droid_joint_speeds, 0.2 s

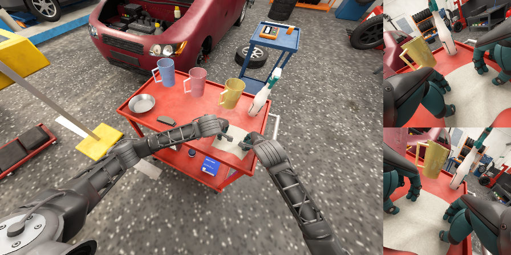R joints 42 29 -51 105 24 -80 58, 583 -84 865, 3 14 -99, 100 -4 3, 27, tips 17 26 124, 24 68 125, 6 68 124, -10 41 64. L joints 43 23 -51 100 24 -79 53, 587 39 865, 1 -16 -99, -100 4 -2, 34, tips 16 -23 124, 24 -72 125, 6 -73 124, -10 -40 65. Torso joints 294. Camera 223 32 1445, 48 24 -84, 45 -89 0

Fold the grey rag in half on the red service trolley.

[0.00, 0.01, 0.01, 0.00, 0.00, 0.01, -0.01, 0.98, 0.010, 0.116, -0.034, -0.005, -0.053, -0.015, 0.002, -0.054, -0.013, 0.000, 0.000, -0.011, -0.01, 0.02, 0.01, 0.00, 0.00, 0.02, -0.01, 1.00, 0.010, -0.127, -0.051, -0.010, 0.068, -0.020, -0.005, 0.067, -0.026, 0.000, 0.000, -0.009, 0.000]
